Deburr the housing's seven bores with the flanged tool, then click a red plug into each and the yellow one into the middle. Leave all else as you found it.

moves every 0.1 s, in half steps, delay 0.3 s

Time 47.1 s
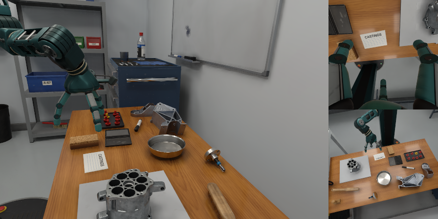C518 R440560406502600499470500405148t500416653i573542653m427542653e376497423

hold
R500490500499500496500
R498478499501498488500
R496454499503498474500
R494430500503496459500
R494406500505494447500
R494392500505492439500
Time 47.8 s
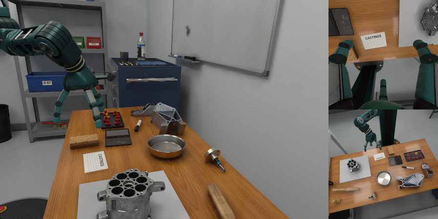C518 R440557406508600500470502404148t500416653i573542653m427542653e375498423

R494392500506494437500
R494402500506494443500
R498422499505494456500
R500448500503496470500
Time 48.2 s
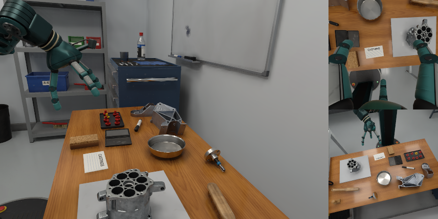C518 R440537406546589504478516404148t500416653i573542653m427542653e362504427

R500472500501498482500
R500488500
hold
hold
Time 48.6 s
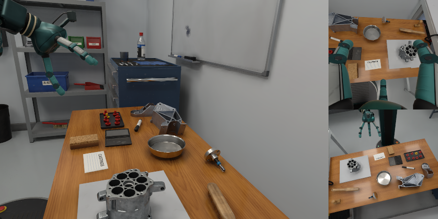C518 R440522406569572508487523404148t500416653i573542653m427542653e355506429

R502502501
R503504503493498496500t500506500i495497500m505497500
R506506508484494489500t500512500i490494500m510494500
R511512518472490481500i490494500m510494500
R516518525459486476500t500509500i491495500m509495500
